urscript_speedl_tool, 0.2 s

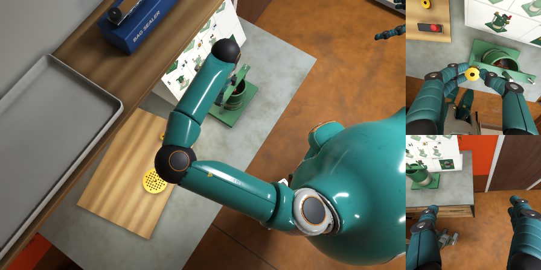R 564 735 603, -59 71 40, 56 0 83, 126, tips 0 -75 146, 12 74 147, -12 74 147. L 44 852 409, -2 100 0, 39 1 92, 18, tips 0 18 145, 12 -16 146, -12 -18 146. Base. Camera 1048, -1 95 30, 100 1 0

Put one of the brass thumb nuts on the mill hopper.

speedl(in_tool([0.000, 0.000, 0.000, 0.00, 0.00, 0.00]), a=5) # right
rq_move(0) # right
set_thumb([0.000, 0.000, 0.000]) # right
set_index([0.000, 0.000, 0.000]) # right
set_middle([0.000, 0.000, 0.000]) # right
speedl(in_tool([-0.036, 0.055, 0.011, 0.00, -0.05, -0.18]), a=5) # left
rq_move(249) # left
set_thumb([0.000, 0.014, 0.005]) # left
set_index([0.000, -0.015, 0.005]) # left
set_middle([0.000, -0.005, 0.008]) # left
set_base([0.000, 0.000, 0.00])
